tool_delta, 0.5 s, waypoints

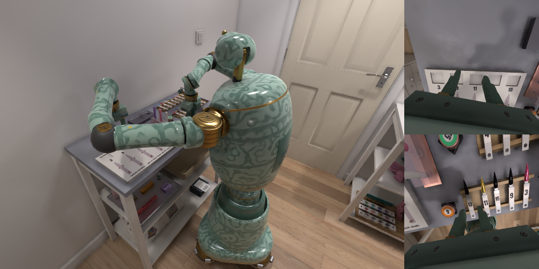R -39 564 905, 1 100 0, 57 -1 82, 27. L -372 544 754, 1 100 0, 71 -1 70, 50. Base. Camera 625, 2 59 81, 100 -3 0

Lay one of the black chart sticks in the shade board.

R500497535501500500500 L502499500500501500500
